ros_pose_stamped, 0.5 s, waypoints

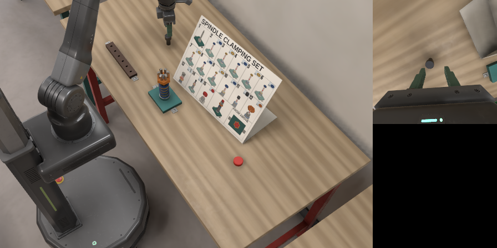R 604 180 957, 0 -1 -100, -40 -92 1, 48. Base. Camera -72 -977 2249, 30 46 -83, 83 -55 0
pose: {position: {x: 0.6042, y: 0.1798, z: 0.9565}, orientation: {x: 0.979, y: -0.203, z: 0.000, w: 0.004}}
gripper: {position: 0.0483}
base: {forward: 0.0000, left: 0.0000, turn_left: 0.000}

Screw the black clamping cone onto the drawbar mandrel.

pose: {position: {x: 0.6112, y: 0.1948, z: 0.9464}, orientation: {x: 0.978, y: -0.206, z: 0.008, w: 0.003}}
base: {forward: -0.0002, left: 0.0006, turn_left: 0.000}
